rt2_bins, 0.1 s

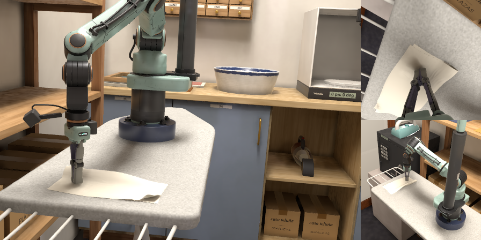R 446 -52 900, 0 0 -100, -72 -70 -1, 0. Camera 1222 235 1179, -98 -11 -19, -12 99 5

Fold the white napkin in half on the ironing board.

0 126 128 140 127 128 128 144
